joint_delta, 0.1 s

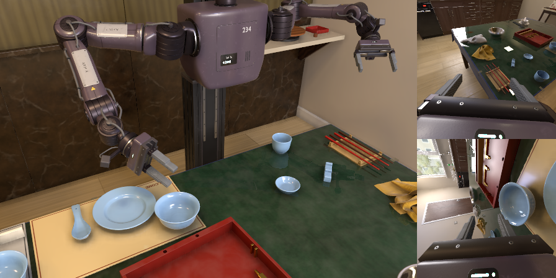R joints 70 115 -106 120 5 24 -21, 434 -396 137, 80 47 -37, -32 -19 -93, 52. L joints 91 134 -85 117 -45 42 -120, 350 480 250, 74 -46 -50, -54 -84 -4, 110. Torso joints 631. Base. Camera 1117 -652 695, -75 41 -53, 48 88 0

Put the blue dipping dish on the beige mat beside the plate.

R493491515506485491485540 B500500500
